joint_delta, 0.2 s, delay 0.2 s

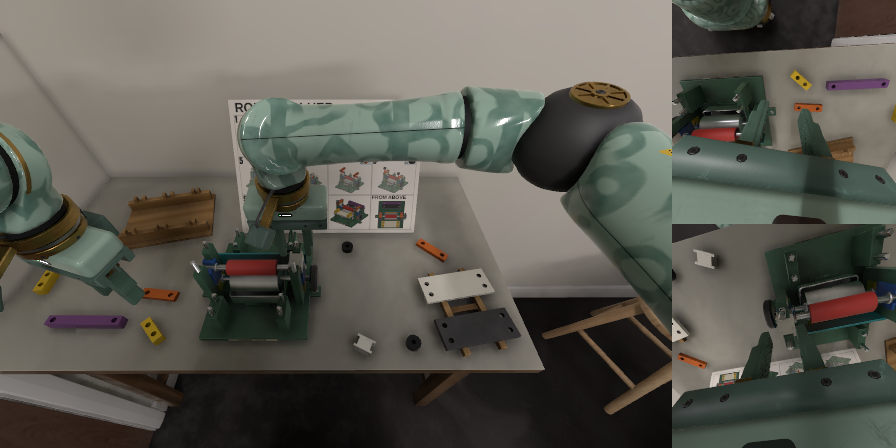R joints 102 0 -96 86 124 -101 116, 448 67 156, 1 0 -100, -1 100 0, 31. L joints 97 76 -85 136 128 -113 80, 356 303 181, 0 0 -100, 28 96 0, 38. Torso joints 283. Base. Head 0 49. Camera 166 0 536, 66 0 -75, 0 -100 0

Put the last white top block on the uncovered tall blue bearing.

R489613520562493474364500 L454277488516440506429503 B500500500
